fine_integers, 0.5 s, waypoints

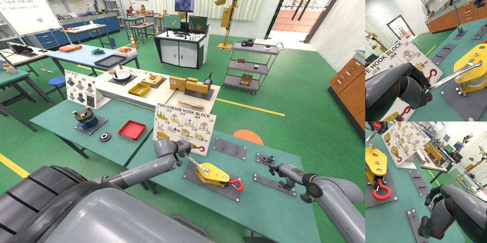R 495 -314 944, 0 1 -100, 81 58 1, 14, tips 17 25 108, 26 68 109, 6 43 75, -13 40 67. L 446 155 928, 6 -8 -100, -95 31 -8, 9, tips 17 -34 123, 25 -61 124, 6 -59 123, -14 -43 56. Base. Camera 123 32 1577, 63 27 -73, 40 -92 0
49450,-31431,94430,-14370,-27923,-168,1450,1748,2461,10784,2587,6775,10861,560,4346,7476,-1308,4003,6712,44627,15464,92779,18403,-25364,1565,947,1657,-3402,12274,2476,-6091,12445,560,-5907,12334,-1357,-4287,5607,0,0,0

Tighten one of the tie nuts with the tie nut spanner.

49454,-31430,94424,-14375,-27926,-160,1479,1740,2440,10778,2575,6783,10859,560,4344,7409,-1324,3993,6711,39960,19615,91789,23003,-20971,2054,9,2241,-6981,10476,2276,-3939,11541,560,-4256,11505,-1346,-4291,5599,0,0,1
